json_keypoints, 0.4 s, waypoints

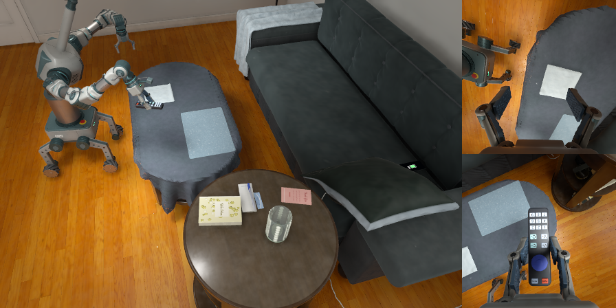R 696 -544 469, 42 -10 -90, -24 -97 0, 38. L 468 237 314, -1 0 -100, 94 33 -1, 96. Base. Camera 954 -1832 1521, 8 65 -75, 99 -11 1
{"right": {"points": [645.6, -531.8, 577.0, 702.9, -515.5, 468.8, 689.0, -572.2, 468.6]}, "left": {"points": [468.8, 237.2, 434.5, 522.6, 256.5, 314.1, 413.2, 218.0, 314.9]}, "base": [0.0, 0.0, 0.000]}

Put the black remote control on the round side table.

{"right": {"points": [645.7, -531.7, 578.1, 702.3, -517.9, 469.9, 689.8, -569.2, 469.7]}, "left": {"points": [468.7, 237.7, 435.0, 522.5, 256.9, 314.6, 413.1, 218.5, 315.4]}, "base": [12.0, -122.8, 0.032]}
